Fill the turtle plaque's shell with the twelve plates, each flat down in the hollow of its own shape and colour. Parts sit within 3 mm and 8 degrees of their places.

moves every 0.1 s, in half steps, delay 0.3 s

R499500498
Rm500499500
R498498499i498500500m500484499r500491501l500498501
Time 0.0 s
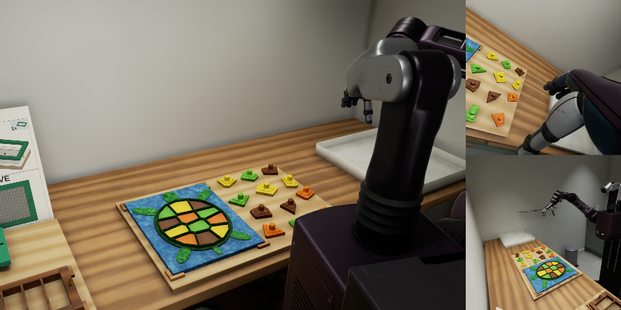C527 R572584476500600500473500596080t513490603i518589604m503590605r489590602l476588586e632552413

Ri496500500m500463488r500464495l502480506
Ri496500500m501453468r502447473l505455497
Ri497500500m502466463r502458456l506449473
Rr502481463l503469461
Rl501491472
Rm500499495l500500487
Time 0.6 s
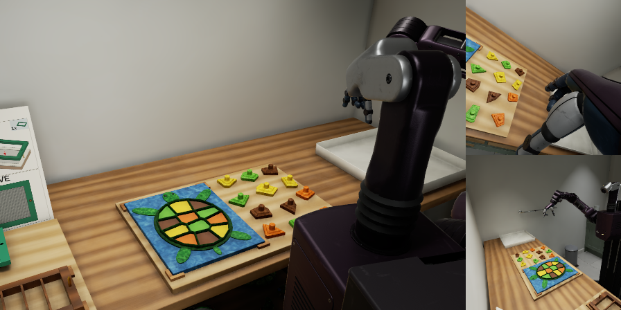C527 R572584476500600500473500596064t513490603i514589604m504544583r490542586l480552589e632552413

Rm500500496r500501496l501500495
R497496497r500501497
R497486497r500500499e502488501
R499474498r500500499e502474501
R499462498e502462499
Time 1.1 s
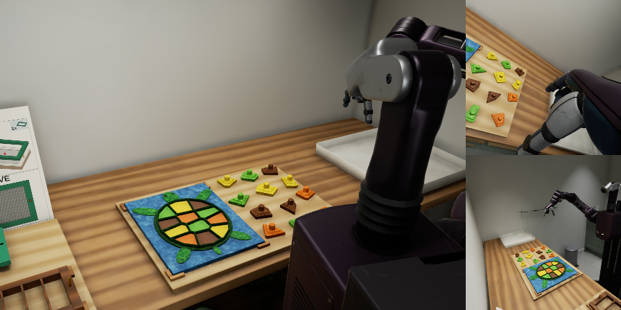C527 R572584476500600500473500596060t513489603i513589604m505536563r491533556l482532551e632552413

R498452499e501458498
R498446499e498456499
R499452498e500458500
R499454498e500458500
R499460498e502460501
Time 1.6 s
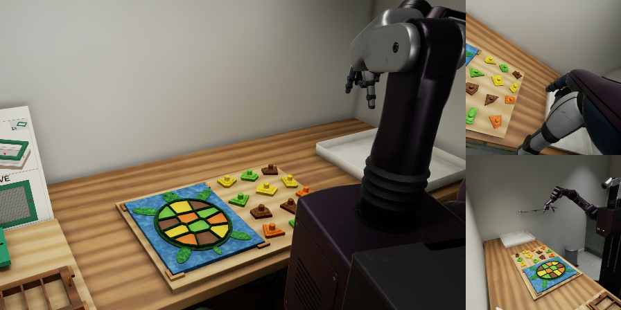C527 R572575476500600500473500596061t513489603i513589604m505537563r492534555l482532550e631545413

R499458498e502458501
R498456499e502458501
R496454499e500456500
R497458497e500458500
R499458498e502460499
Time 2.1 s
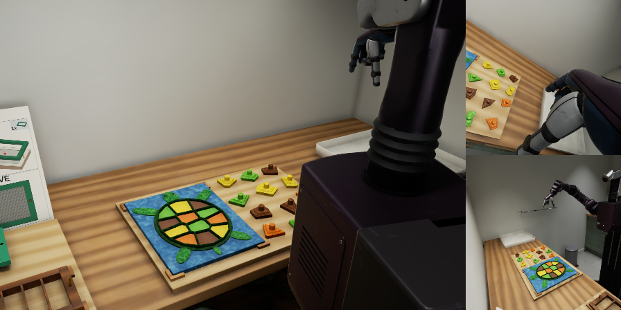C527 R572563476500600500473500596061t513489603i513589604m505537563r492534555l482532550e631533413

R499458498e502460499
R498458499e502460501
R498460499e502460501
R499468498e504462501
R497478497e504472499
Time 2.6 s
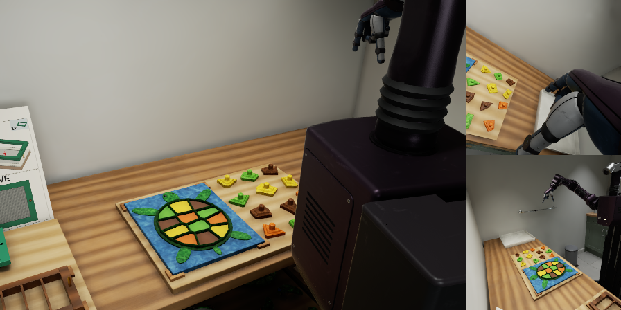C527 R572551476500600500473500596061t513489603i513589604m505537563r492534555l482532550e631521413

hold
hold
hold
hold
hold
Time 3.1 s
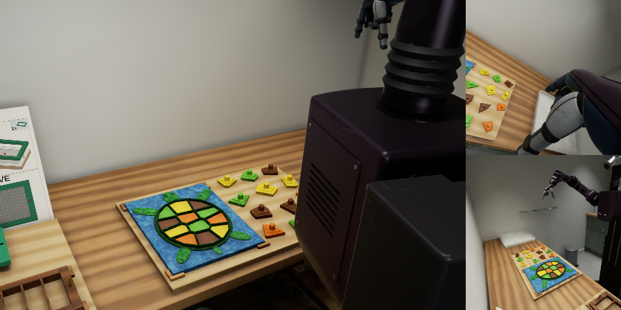C527 R572546476500600500473500596061t513489603i513589604m505537563r492534555l482532550e632513413

B500499502
B499497506
B497495513
B495492520
B494489526
B493487532
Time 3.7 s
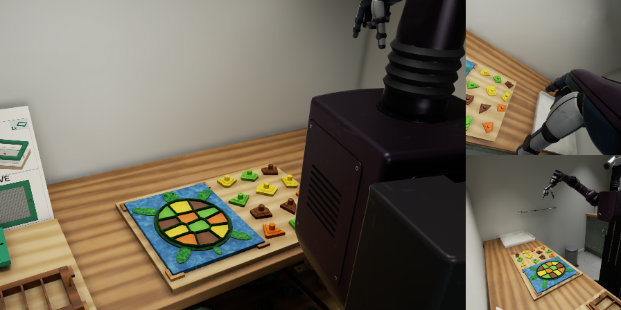C527 R571545477500600500472500596061t513489603i513589604m505537563r492534555l482532550e631513414

B492484538
B490482544
B489480549
B489477555
B488475560
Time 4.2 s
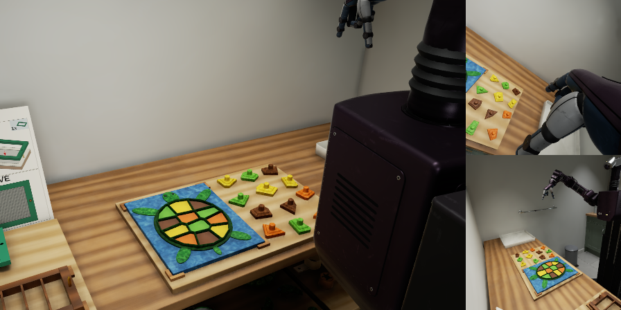C527 R563545476500600500460500592061t513489603i513589604m505537563r492534555l482532550e630513421

B487473564
B486472567
B485470571
B485469575
B484467578
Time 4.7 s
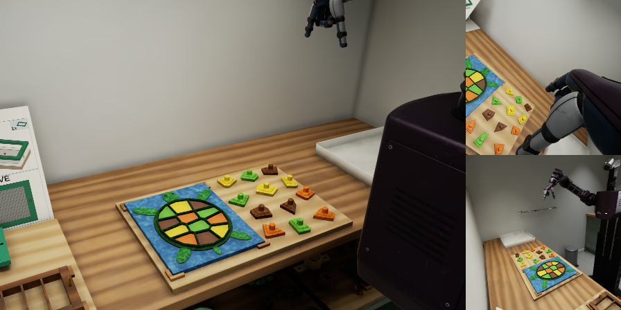C527 R547545474500600500441500581061t513489603i513589604m505537563r492534555l482532550e626513434

B484466581
B484465582
B483465582
B483465584
B483465584
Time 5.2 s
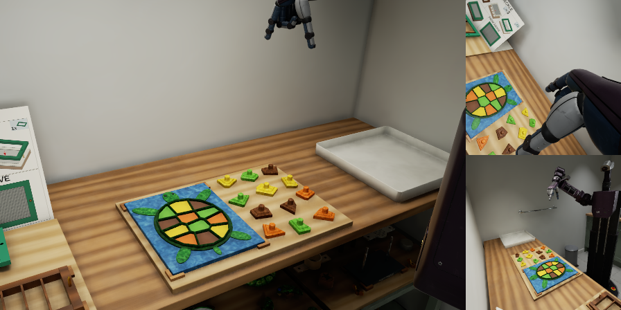C527 R528545465500600500420500560061t513489603i513589604m505537563r492534555l482532550e615513450

B484466582
B484466581
B484466581
B484467579
B484468576
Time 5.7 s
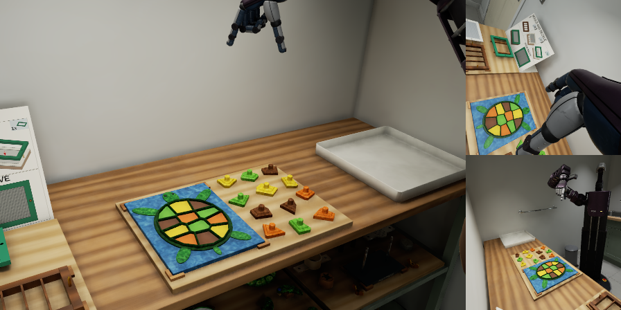C527 R512545450500600500405500532061t513489603i513589604m505537563r492534555l482532550e599513462

B485469573
B486470571
B486472567
B487474563
B488476557
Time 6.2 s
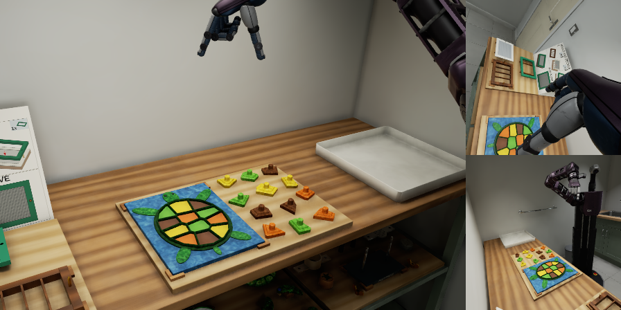C527 R501545432500600500400500502061t513489603i513589604m505537563r492534555l482532550e580513469

B489478553
B490481547
B491483541
B492485536
B493487531
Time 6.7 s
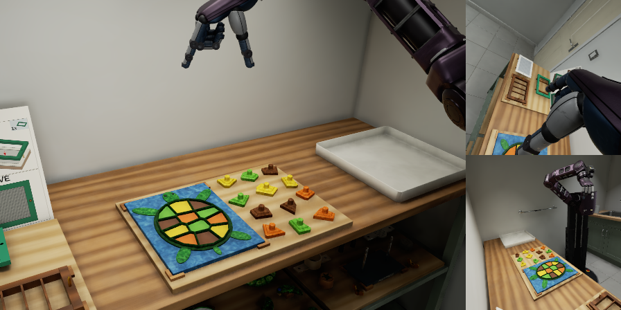C527 R497545416500600500402500480061t513489603i513589604m505537563r492534555l482532550e565513471

B495490524
B496493517
B498496511
hold
hold
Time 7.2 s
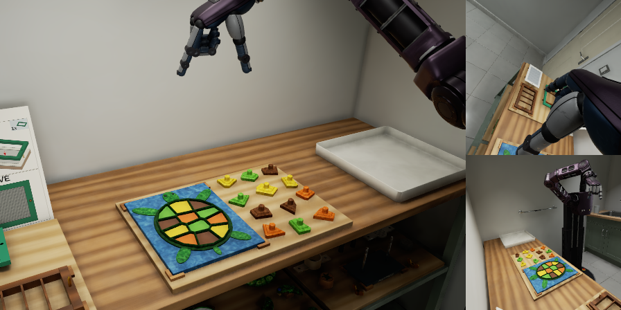C527 R496545408500600500405500468061t513489603i513589604m505537563r492534555l482532550e557513470

hold
hold
hold
R503500497
R504504493497500497500
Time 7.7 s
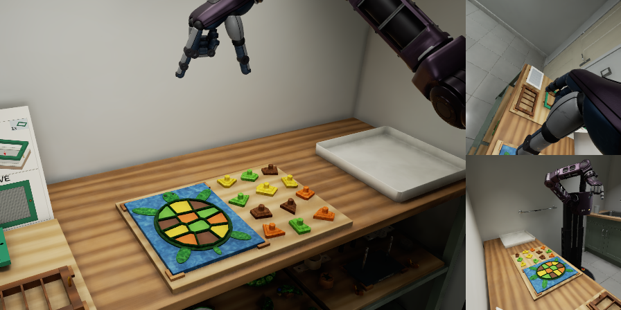C527 R496545407500600500406500467061t513489603i513589604m505537563r492534555l482532550e555513470

R506510487492500491500
R507516483487500486500
R511522478484502483500
R512526472481504480500
R516528467476504474500
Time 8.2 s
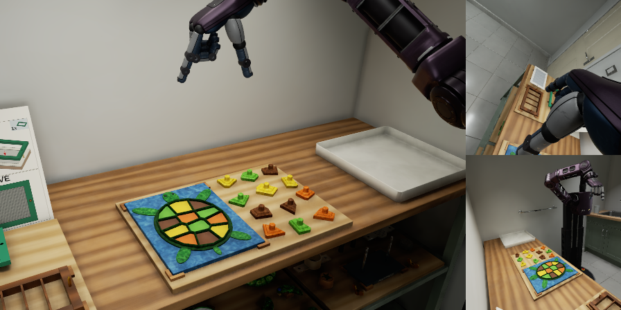C527 R497547405504600496406503467061t513489603i513589604m505537563r492534555l482532550e555514470

R519530464472504469500
R520530462467508463500
R518528460464510460500
R519526458461514455500
R517520457458518450500
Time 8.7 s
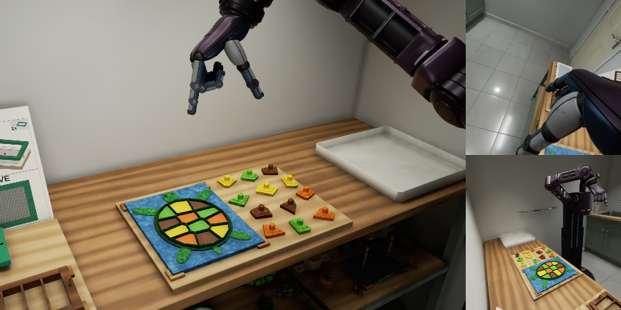C527 R501554396527593474407518468061t513489603i513589604m505537563r492534555l482532550e551519470

R514516458456520443500
R507512462454524438500
R498508466452528436500
R490504470451532431500
R483504472452534429500
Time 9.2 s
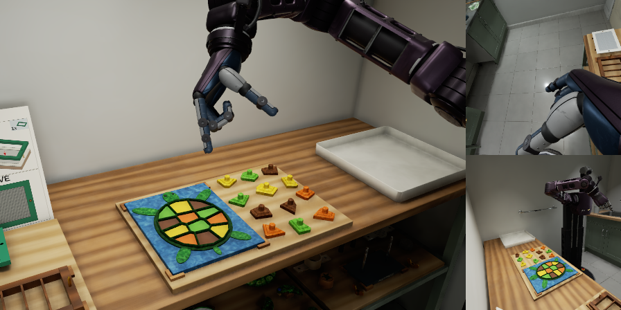C527 R506559384556555438418548469061t513489603i513589604m505537563r492534555l482532550e545529470

R478504475455532433500
R479502473458526438500
R484502468460520444500e488560497
R495500461462516451500e488564492
R504498457464510458500
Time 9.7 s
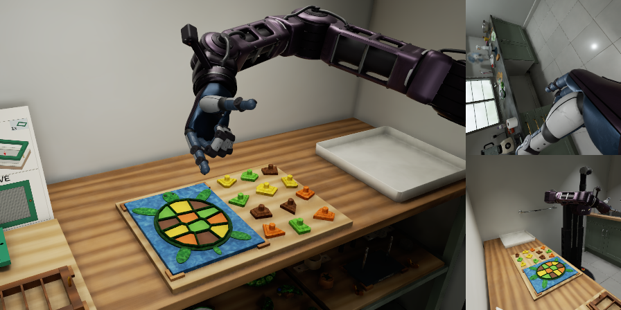C527 R501558376546486412449577461061t513489603i513589604m505537563r492534555l482532550e541543472

R513494456465506464500e491568483
R516492459464506466500e494576484
R513494469465506464500e500578485
R508496479466508461500e505578485
R503498490466510459500e512580487
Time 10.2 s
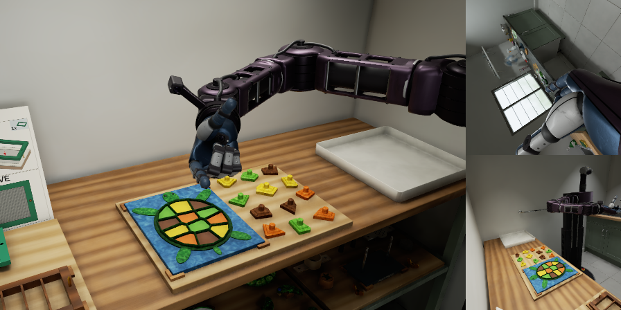C527 R499556366522442421476575438061t513489603i513589604m505537563r492534555l482532550e538559468

R495502503469514457500e523586492
R489510517469516455500
R482520532470516454500
R476530545472518452500
R473540557475520451500
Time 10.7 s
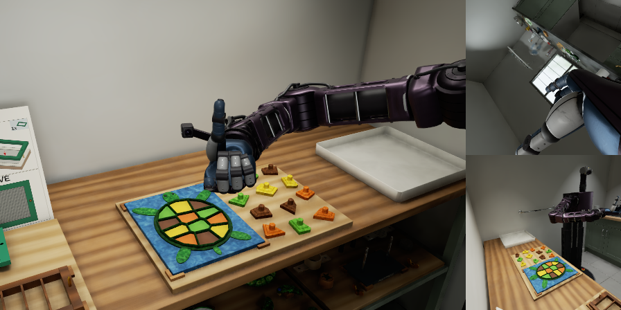C527 R498555364487419443495558419060t513489603i513589604m505537563r492534555l482532550e540580465

R476550568477522451500
R479560579479524452500
R483570591481524453500
R489578599483526453500
R500580606486526454500
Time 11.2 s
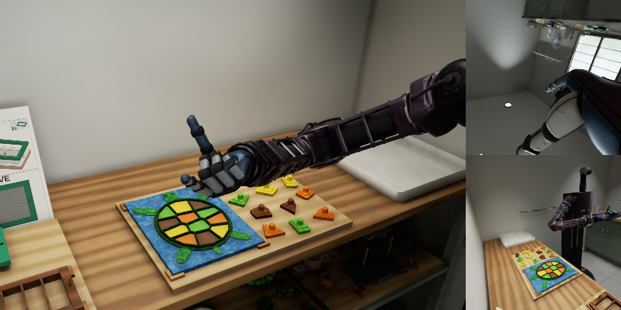C527 R489566380442424469501538407060t513489603i513589604m505537563r492534555l482532550e554602466

R511582612490526455500e603536518
R520584616492526456500e608528517
R531584620494524457500e609518518
R542582627492526456500e609506518
R550588640484528447500e612496516
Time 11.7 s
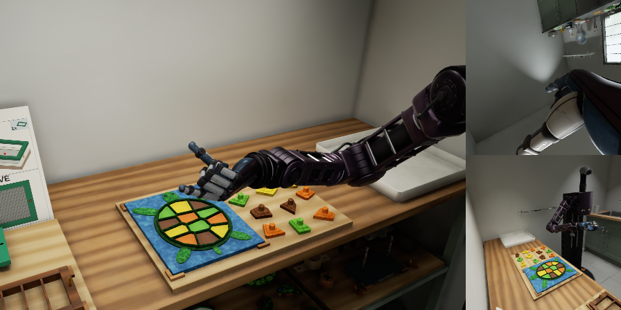C527 R488589410411455494493527404060t513489603i513589604m505537563r492534555l482532550e579615471

R560596649471532435500e609486511
R571600655454538424500e602482507
R584596652438546421500e589480501
R595586645425552422500e580478499
R601566624422556431500e568476497
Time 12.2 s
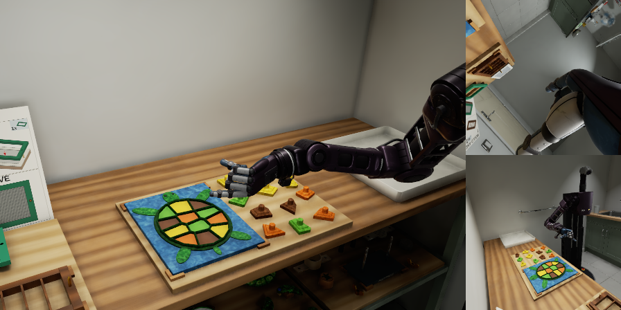C527 R501615449402507521481517403060t513489603i513589604m505537563r492534555l482532550e609614477

R605548604424558438500e559476497
R603530589426558447500e551476496
R599516575430556454500e545476495
R593504561435554460500e541478495
R583494550439552465500e535478496
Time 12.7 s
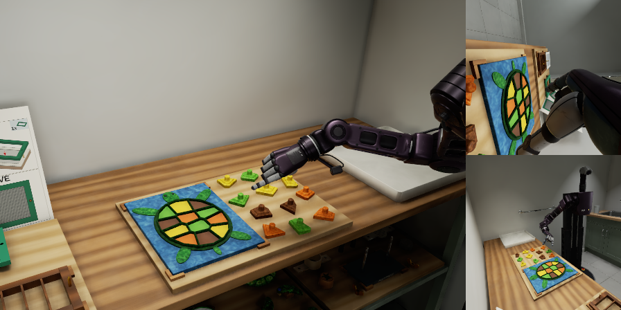C527 R530635484445579526436480426060t513489603i513589604m505537563r492534555l482532550e630607477

R574488541444550471500e531480495
R566484532447546476500e526482495
R559482526452542479500e522486496
R552480522455538483500e520488496
R543480517461534484500e516488496
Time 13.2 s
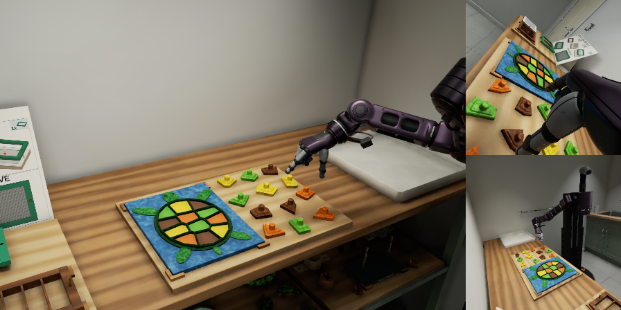C527 R555635498479597490405478479060t513489603i513589604m505537563r492534555l482532550e642601476

R536480513466528488500e513490498
R533482510470526489500e511490497
R527484508475522493500e509492497
R521486506479518494500e507494498
R517488505483514495500e504496499
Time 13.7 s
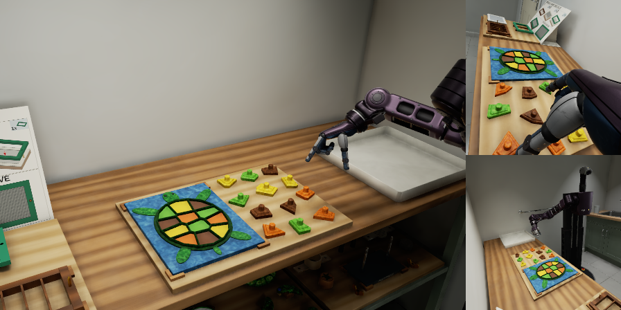C527 R568629502484590460402491517060t513489603i513589604m505537563r492534555l482532550e647597474

R512490501488510497500e502498501
R506494500492506498500
hold
R501498498
hold
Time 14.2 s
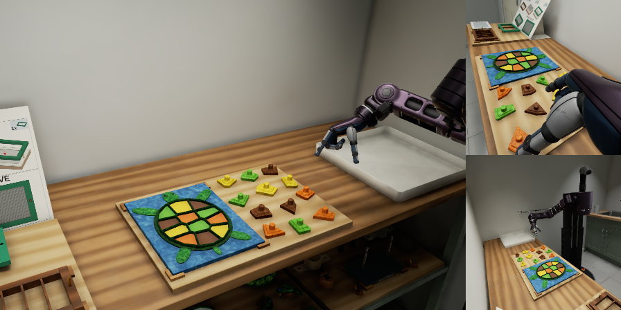C527 R573626504482583447405499532060t513489603i513589604m505537563r492534555l482532550e649596473

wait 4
R497498495
hold
R497500495
hold
hold
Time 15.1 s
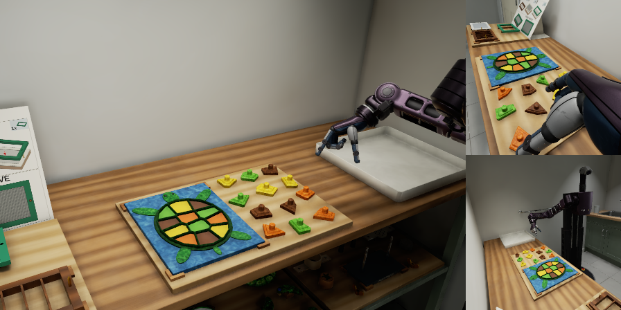C527 R573626504482583447405500532060t513489603i513589604m505537563r492534555l482532550e650596473

R497498497500498500500t500505501i500495501
R493498494500496500500t500512501i500489501
R492500493500494500500t500514501i500485501
R492502491501494498500t500512500i500487500
R492506491501494498500t500512500i500487500
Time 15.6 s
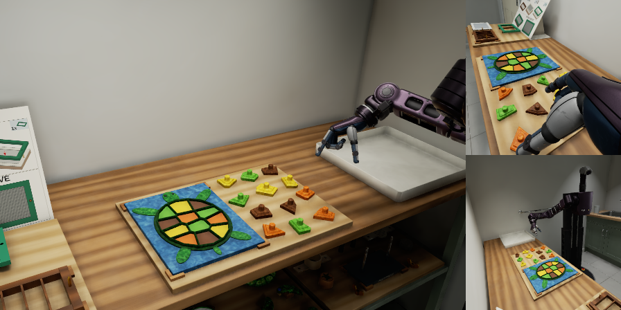C527 R573626503482583447405500531056t513493604i513585605m505537563r492534555l482532550e649596473

R490512491500492500500t500512500i500488500
R488518490500492500500t500512500i500489500
R488522490500492500500t500509500i500495500
R492528491502494501500t500498500
R495534494502496501500t500502499i500494499m500500498r500500499l500501499
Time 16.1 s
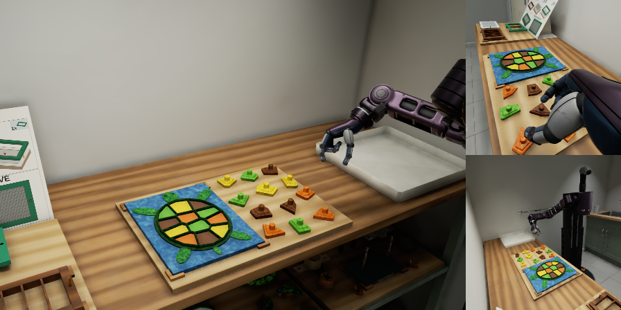C527 R571628502486583445403500525024t513513605i513563605m505537563r492534555l482532550e647596475

R495538494t500501500i500498500m500501500r500501500l500501500e493504502
R495540494500498500500t500505499i500497499m500500499r500500499l500500499e496496507
R497538495t500501500i500499500m500500501r500500501l500500501e494502505
R497538497500498500500t500503500i500497500m500500499r500500499l500500499
R497538497t500501500i500500501m500500501r500500501l501500500
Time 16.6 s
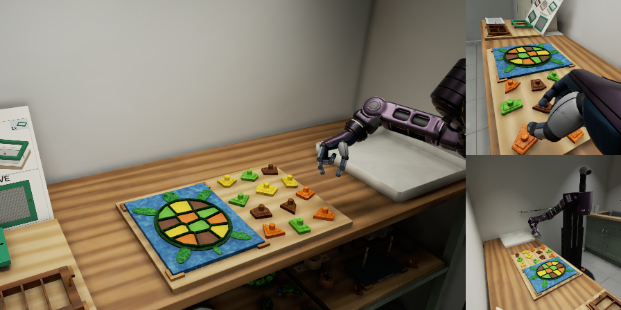C527 R569637500488583445402500521016t513518604i513557605m505537562r492534555l482533550e645599475

R499536496t500500501i500503500
R499530496t500499500l500500501
R499524498
R499520498
R499518498
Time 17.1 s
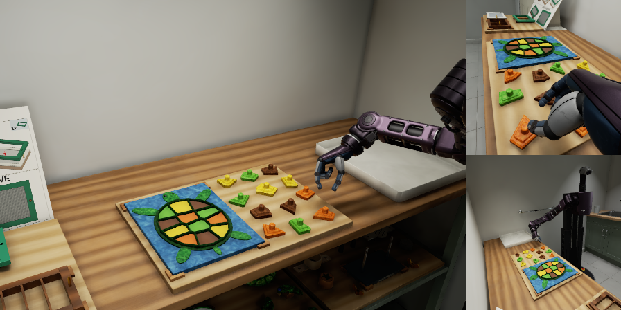C527 R569647500489582445402500520014t513520605i513558605m505537562r492534555l483533550e643602474

R499512498
hold
hold
hold
R501510490
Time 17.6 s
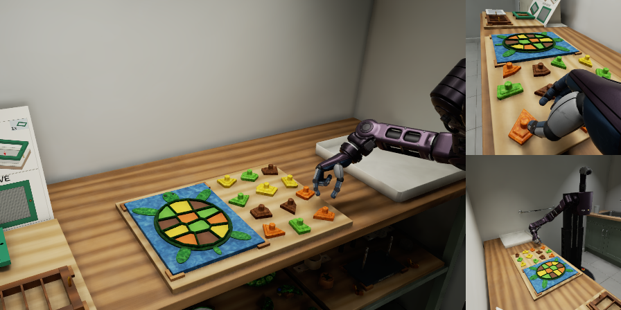C527 R569652500489583445402500520015t513520604i513559605m505537562r492534556l482533550e641604473

R503522484501498498500
R500528479
R498528479t500505500i500497500
R497524480
R498516487i500497500
R498508493t500503500i500497500
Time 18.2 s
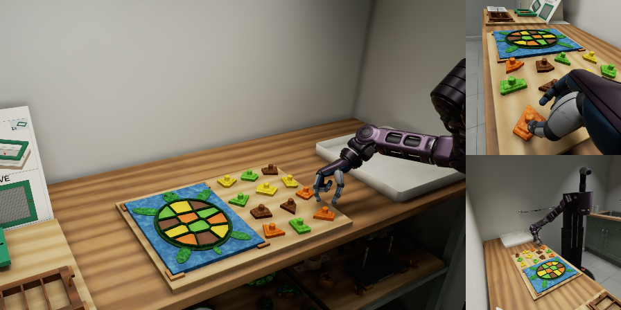C527 R569656497490583445402501519015t513520604i513559605m505537562r492534556l482533550e641606472

Rt500503500i500497500
Rt500503500i500497500
Rt500503500i500497500
Rt500503500i500497500
Rt499500500i500498500
